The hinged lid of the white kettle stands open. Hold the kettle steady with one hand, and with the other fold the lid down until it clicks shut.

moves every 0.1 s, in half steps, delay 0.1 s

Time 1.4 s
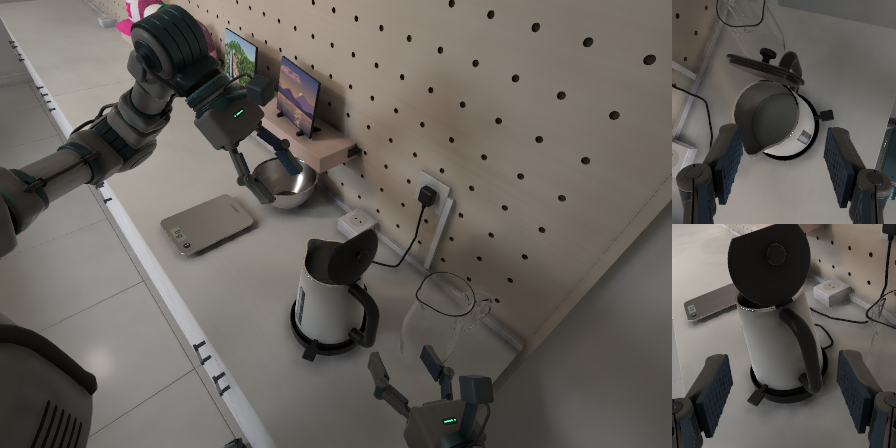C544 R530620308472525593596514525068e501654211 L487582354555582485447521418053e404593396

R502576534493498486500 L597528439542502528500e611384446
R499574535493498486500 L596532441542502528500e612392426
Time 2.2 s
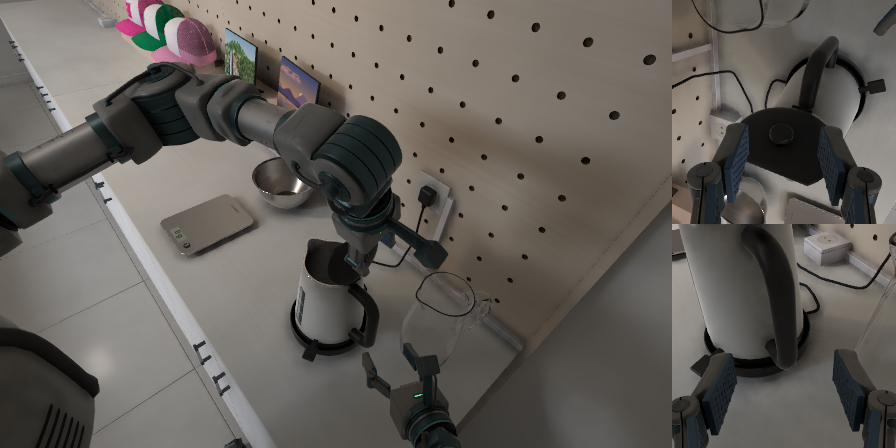C544 R531647322474536589596501528065e496657218 L520600338520593531434536434048e445559370

hold
hold
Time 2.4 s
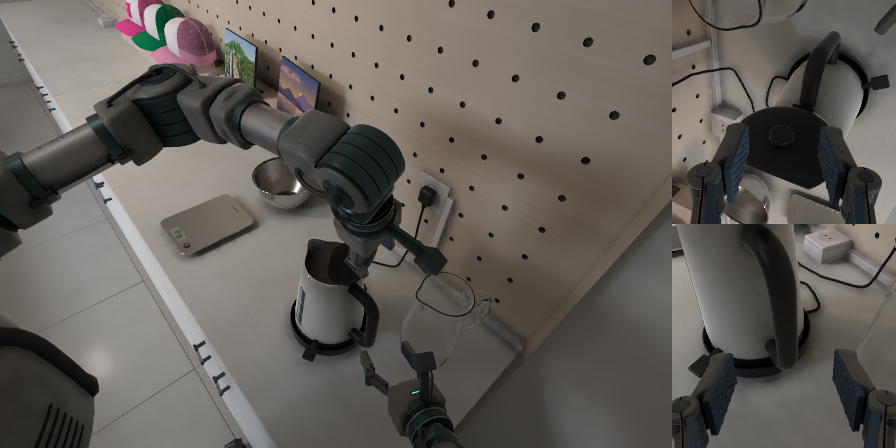C544 R531647323474537589596500528065e496657219 L520601339519593532433536435048e445560369

hold
hold
hold
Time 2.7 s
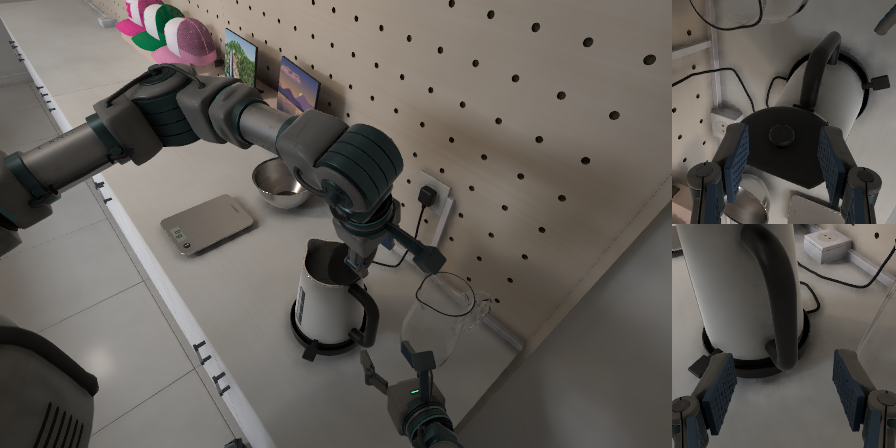C544 R531647323474537589596500528065e496657219 L520601339520593532433536435048e445560369

R496496498 L496494498
R495494497 L495494497
hold
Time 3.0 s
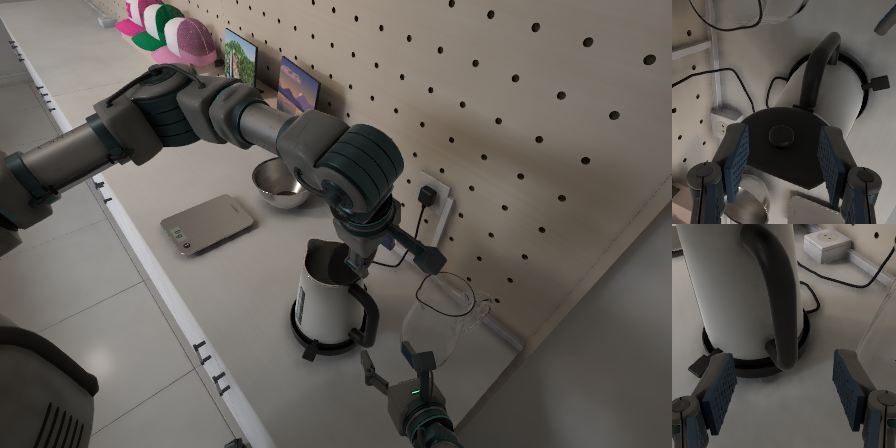C544 R531647323474537589596500528065e496657219 L520601339519593532433536435048e445559369

hold
hold
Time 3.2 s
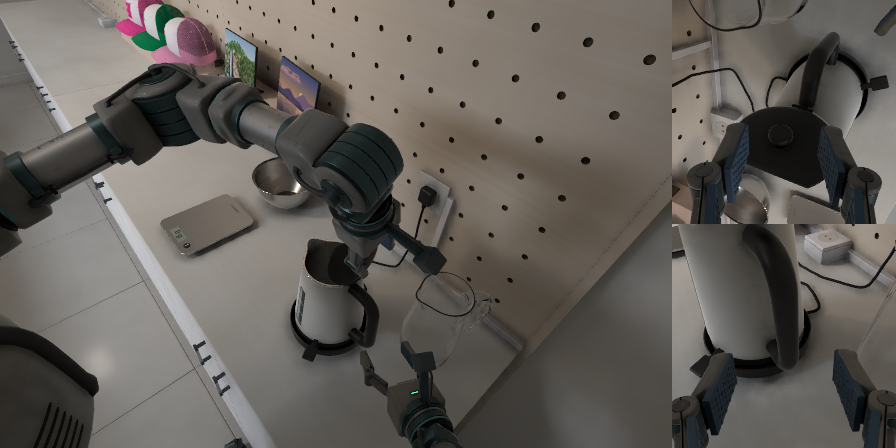C544 R530647322474537589596500528065e496657218 L520601338520593532433536435048e445559369

R493512523 L496514514
R487524547 L495532524
